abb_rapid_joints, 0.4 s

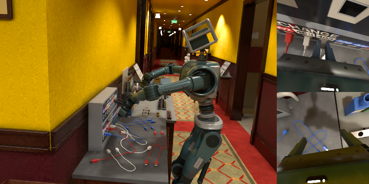R joints 85 64 -97 119 65 -71 59, 458 -266 158, 34 0 -94, 1 -100 1, 110. L joints 79 26 -104 89 44 -61 81, 581 95 86, 56 0 -83, 0 -100 0, 15. Torso joints 444. Base. Camera 286 1739 645, 8 -98 -20, -99 -9 4
T_ROB_R: MoveAbsJ [84.9,63.8,-96.9,118.6,65.3,-70.6,59.2], vmax, fine, tool0;
T_ROB_R: g_MoveTo 110.0;
T_ROB_L: MoveAbsJ [78.6,25.5,-103.8,88.7,43.7,-61.4,81.2], vmax, fine, tool0;
T_ROB_L: g_MoveTo 14.8;
Set_torso [443.9];
Set_base [0.0,0.0,0.0];

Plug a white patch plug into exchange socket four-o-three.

T_ROB_L: MoveAbsJ [78.6,25.6,-103.9,89.2,42.9,-61.5,81.9], vmax, fine, tool0;
T_ROB_L: g_MoveTo 28.8;
Set_base [-0.2,0.0,0.0];
